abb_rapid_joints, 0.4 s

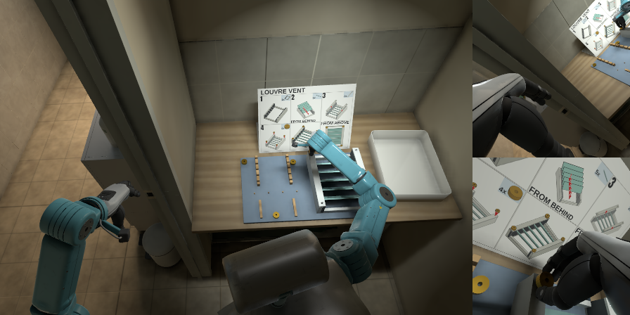R joints 52 62 -27 93 36 -89 61, 556 -521 97, 0 1 -100, 64 -76 0, 19, tips 14 30 124, 21 64 125, 4 63 124. L joints 141 44 -65 85 108 -106 20, 434 217 509, 0 0 -100, -82 57 0, 96, tips 15 12 123, 21 -106 124, 4 -106 125. Torso joints 225. Base. Camera 1 135 1216, 51 -26 -82, -51 -86 -4
T_ROB_R: MoveAbsJ [51.7,62.1,-27.1,93.4,36.1,-89.4,61.3], vmax, fine, tool0;
T_ROB_R: g_MoveTo 19.1;
T_ROB_R: Set_thumb [13.7,29.6,124.2];
T_ROB_R: Set_index [21.3,64.4,125.1];
T_ROB_R: Set_middle [3.9,62.9,124.3];
T_ROB_L: MoveAbsJ [140.6,43.9,-64.8,84.7,108.4,-106.0,19.8], vmax, fine, tool0;
T_ROB_L: g_MoveTo 96.0;
T_ROB_L: Set_thumb [15.2,12.0,123.1];
T_ROB_L: Set_index [21.2,-105.7,124.2];
T_ROB_L: Set_middle [4.1,-106.2,125.3];
Set_torso [224.8];
Set_base [0.0,0.0,0.0];

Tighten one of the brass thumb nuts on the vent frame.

T_ROB_R: MoveAbsJ [60.1,51.5,-30.5,85.3,22.5,-108.5,80.7], vmax, fine, tool0;
T_ROB_R: g_MoveTo 22.8;
T_ROB_R: Set_thumb [13.5,28.6,123.3];
T_ROB_R: Set_index [21.3,66.4,125.1];
T_ROB_R: Set_middle [3.9,64.9,124.3];
T_ROB_L: MoveAbsJ [140.6,43.9,-64.8,84.8,108.4,-106.0,19.9], vmax, fine, tool0;
Set_base [0.1,0.0,0.0];
